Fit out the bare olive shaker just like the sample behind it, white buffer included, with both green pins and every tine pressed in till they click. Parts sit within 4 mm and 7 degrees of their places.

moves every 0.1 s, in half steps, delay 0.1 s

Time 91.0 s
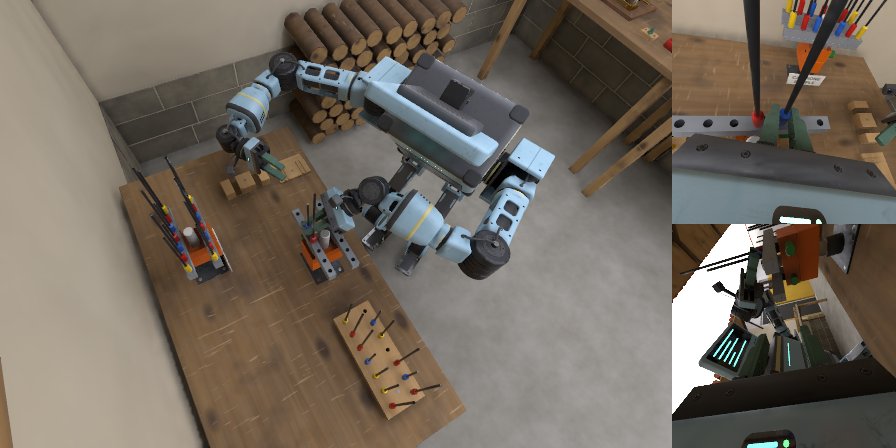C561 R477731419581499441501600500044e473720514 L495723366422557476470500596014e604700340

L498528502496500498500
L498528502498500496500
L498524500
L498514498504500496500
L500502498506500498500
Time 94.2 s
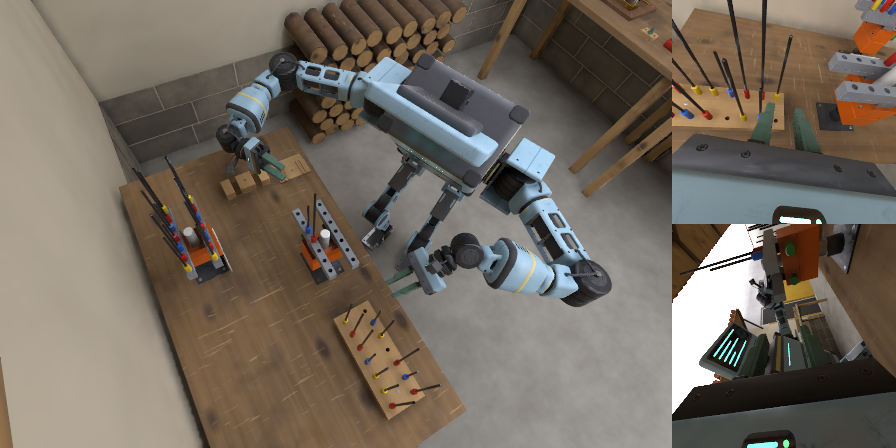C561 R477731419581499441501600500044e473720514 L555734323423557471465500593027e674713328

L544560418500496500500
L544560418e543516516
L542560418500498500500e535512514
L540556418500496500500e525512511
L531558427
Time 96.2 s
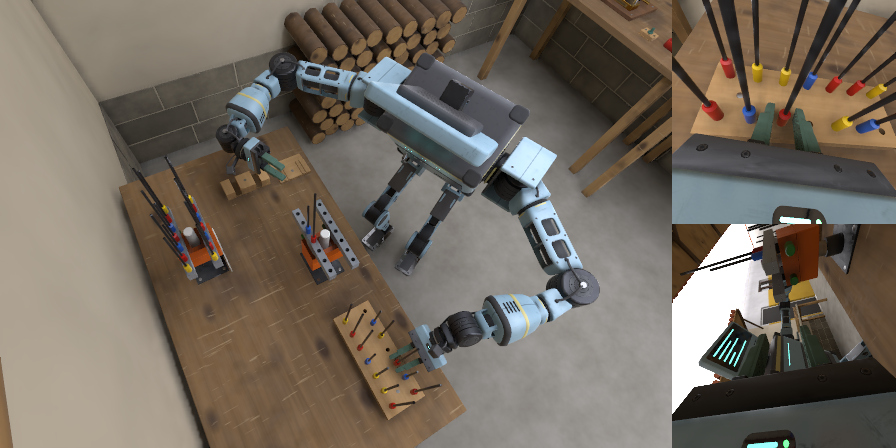C561 R477731419581499441501600500044e473720514 L559767285424556467460500592027e673724328

hold
L500500500
hold
L500496500
L500478500
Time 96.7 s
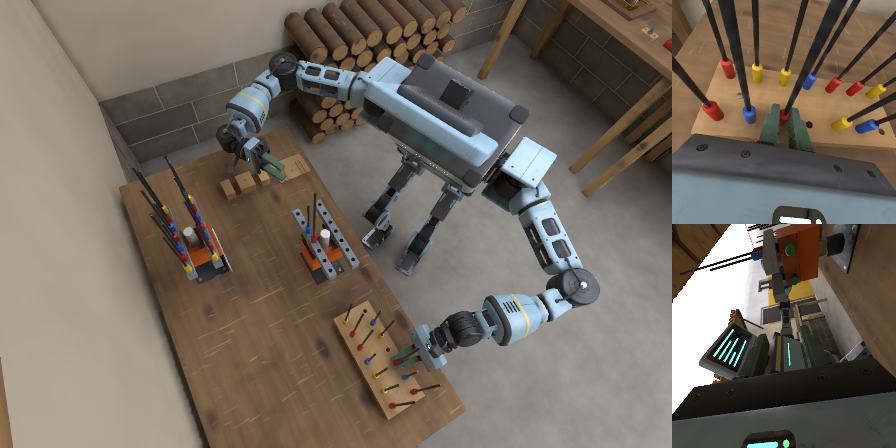C561 R477731419581499441501600500044e473720514 L559767285424556467460500592014e673724328

L504458502e510478502
L523448511e526472507
L539446522
L530442541
L505436556500502500500
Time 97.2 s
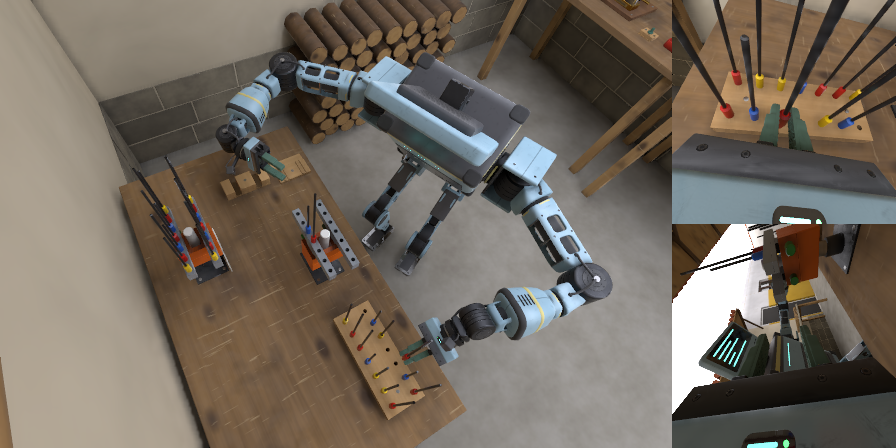C561 R477731419581499441501600499044e473720514 L565755289424556467460500592014e678719329

L475434569500504500500
L455438574
L447440576502504500500e459472486
L447438576
L447438578500504500500
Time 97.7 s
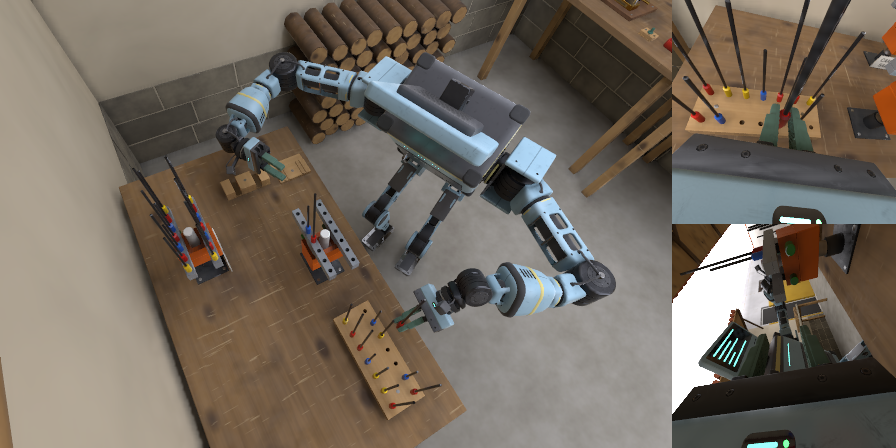C561 R477731419581499441501600500044e473720514 L556738307423556469463500593014e676714329

L445440579
L447438576500504500500e435464489
L447438576e432460493
L445444579500504498500e424460497
L440450579500504500500e418460502
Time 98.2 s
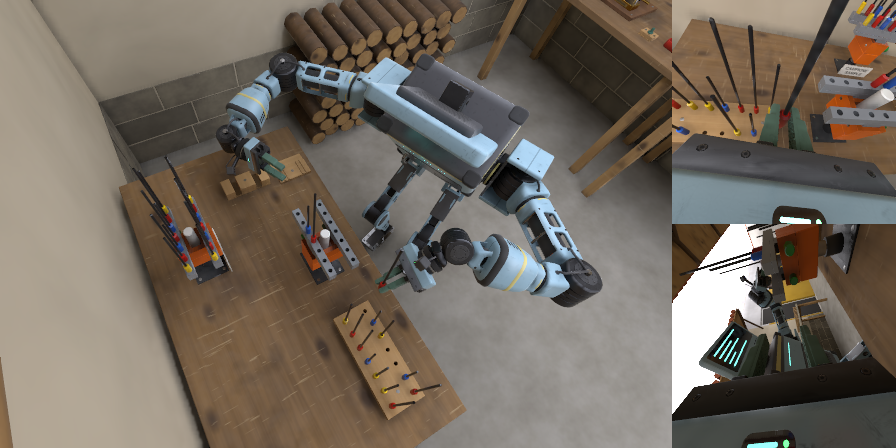C561 R477731419581499441501600499044e473720514 L541720331423557472466500594014e656703326

L432470579500506500500e414466506
L425482577500506500500
L425496559500506500500
L424502535
L426510507
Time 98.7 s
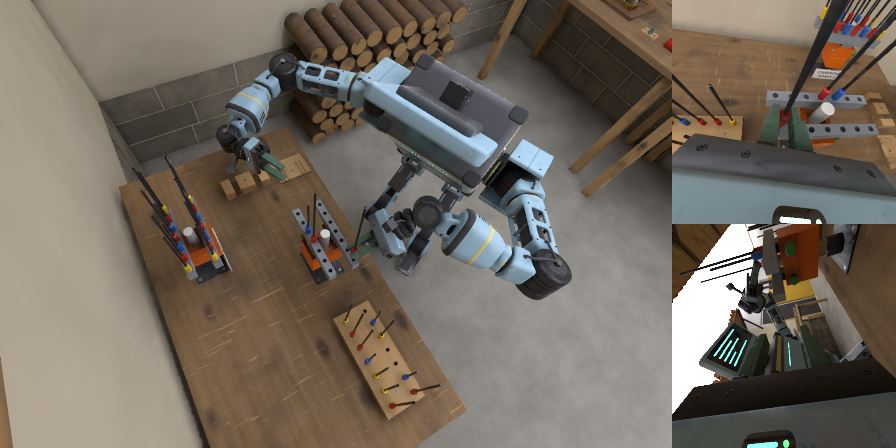C561 R477731419581499441501600500044e473720514 L523716347422557475470500595014e637698328

L429510489e443502515
L439508483e455498514
L451506486e462504512
L474506491e482506505
hold
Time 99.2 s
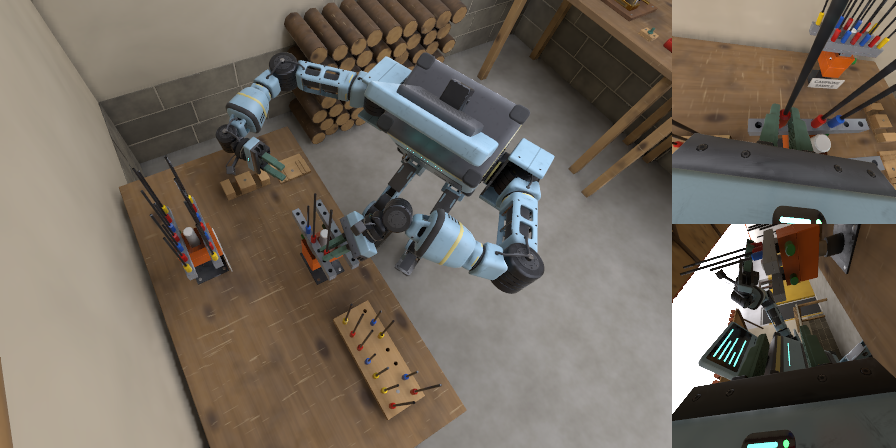C561 R477731419581499441501600500044e473720514 L507718345422557475470500595014e622699331

hold
hold
L500504500
L500510502
L500516502
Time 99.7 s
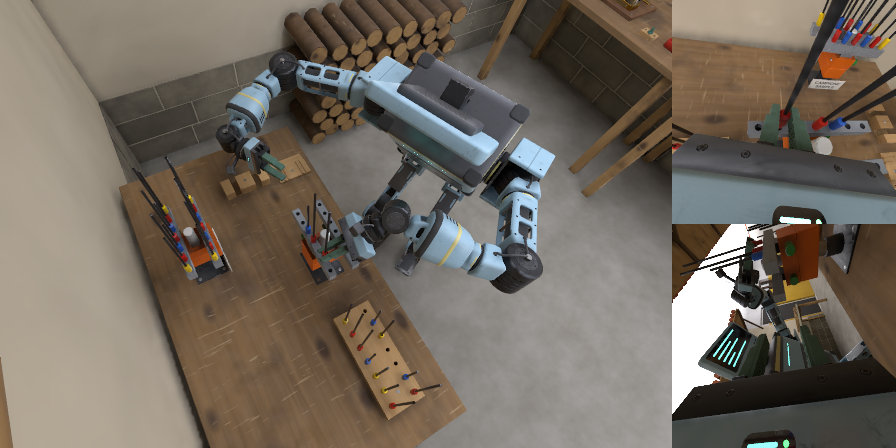C561 R477731419581499441501600500044e473719514 L507719345422557475470500595014e621699331

L500520500
L500524500
L498534502
L498548502504502498500
L498558500508502496500
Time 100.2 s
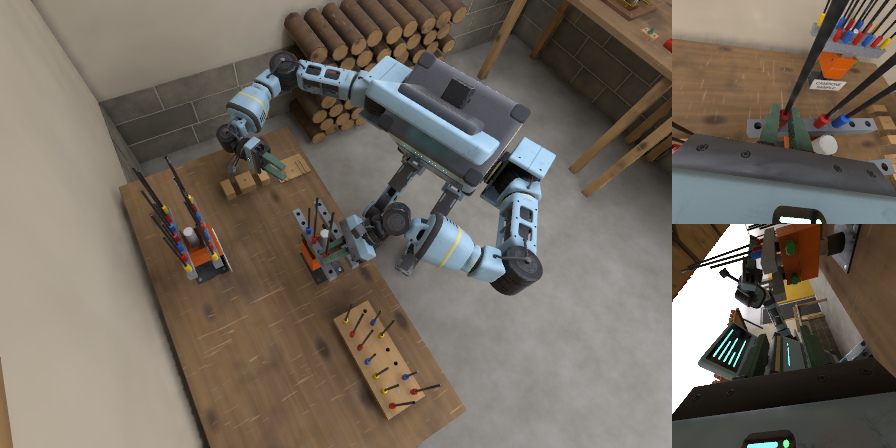C561 R477731419581499441501600499044e473719514 L507723345421556475470500595014e622701331

L500532502
L498526504
L496514504500500494500
L496502506500500492500
L496500506
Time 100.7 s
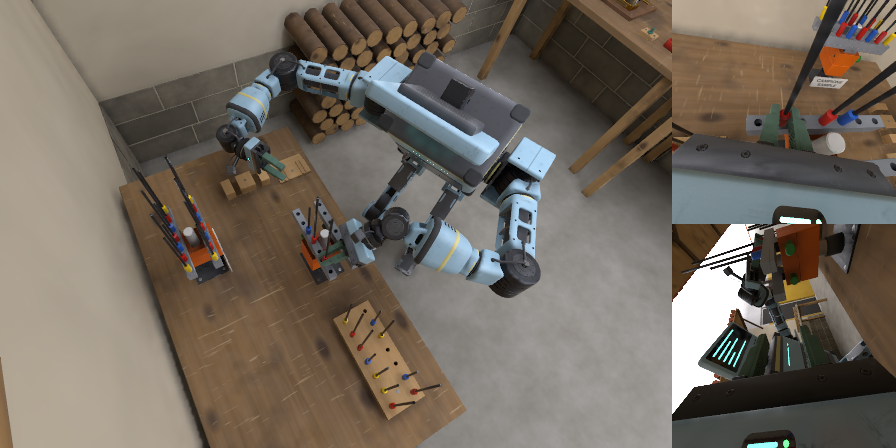C561 R477731419581499441501600500044e473719514 L507724344421556476470499595014e622703330

hold
hold
hold
L500502504500500500510
hold
L498502502
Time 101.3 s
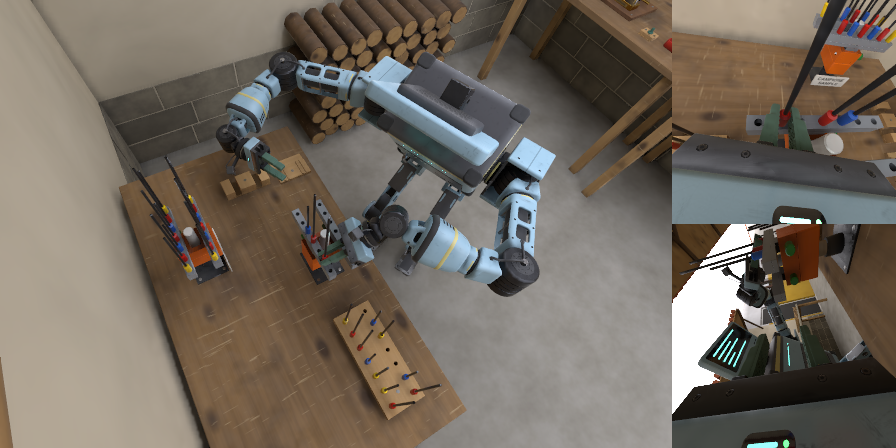C561 R477731419581499441501600500044e473719514 L507724345421557475470500595014e621703331

hold
L502496500
L518486505
Re500500502 L537476510e530480493
L558476507e546480490
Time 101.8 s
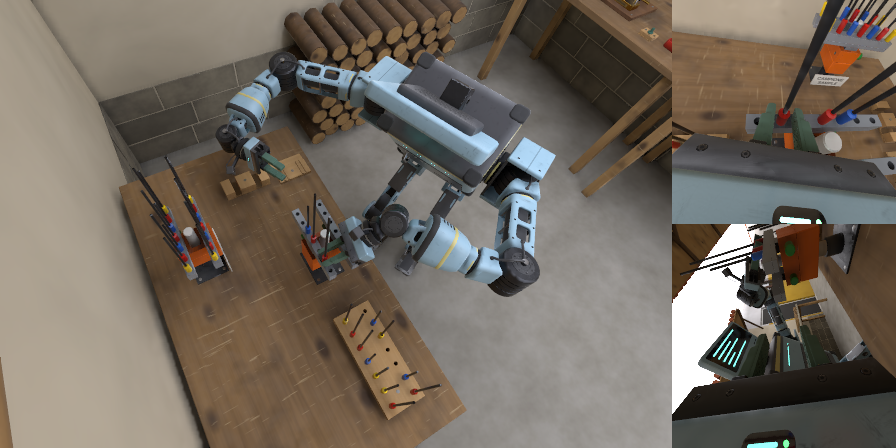C561 R477731419581499441501600500044e473719514 L509723346421557475470500595024e624701330

L574484501500498498503e561488485
Re500504500 L588496492500498500500e581500480
L595512486500496500500e593508482
L597524478
L593530470500496500500
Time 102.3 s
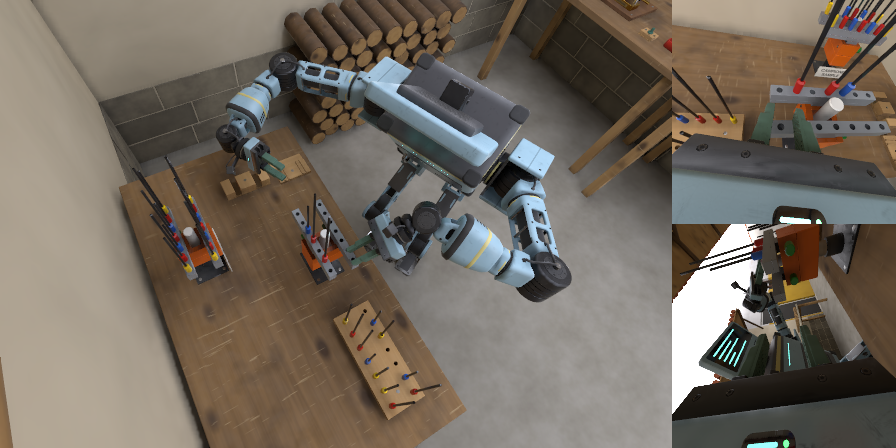C561 R477731419581499441501600500044e473720514 L528721345422557474468500595027e640701326

L584542458500496500500
L572552449500496500500e588532504
L555562439502496498500
L543566434500496498500
L537568432500496500500
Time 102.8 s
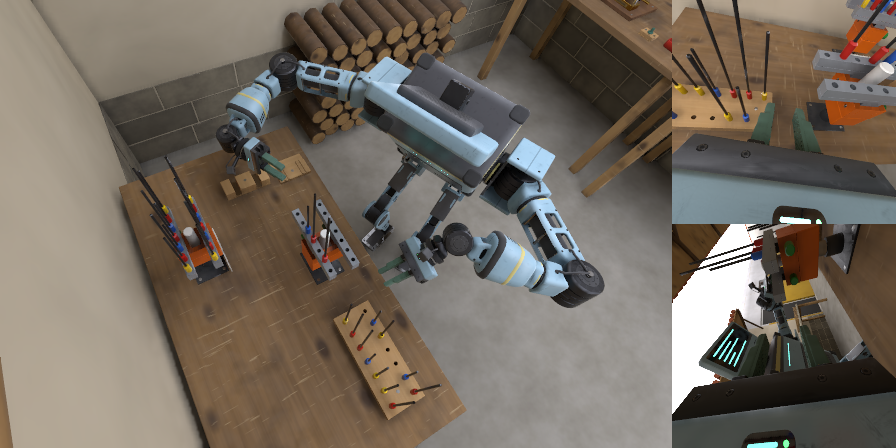C561 R477731419581499441501600500044e473720514 L549733333423557471465500594027e665709326

L535568432500496500500
L535570432500496500500
L531570433500496500500e535522510
L519564441500496500500e518518507
L504556450e504520502
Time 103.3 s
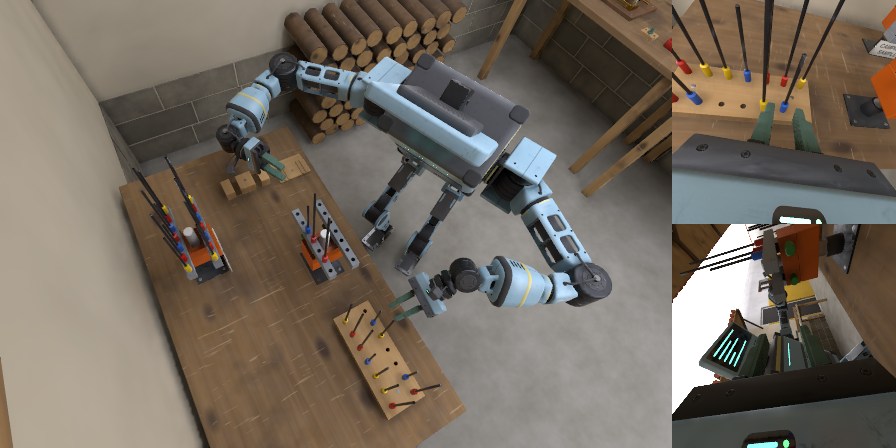C561 R477731419581499441501600500044e473720514 L558751315424557468461500592027e677718329

L486546467e482514495
L477536481
L482514493
L494504498
hold
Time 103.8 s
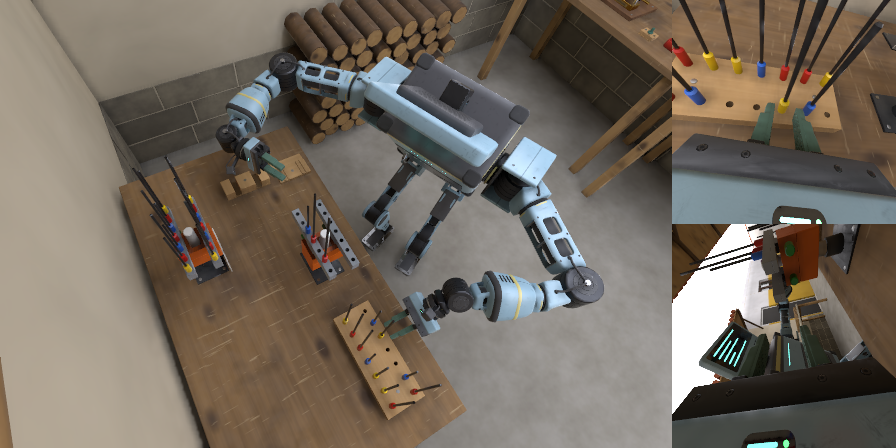C561 R477731419581499441501600500044e473720514 L556762306424557467461500592027e674722328

hold
L486512495
L473522487
L469526485
L473522487
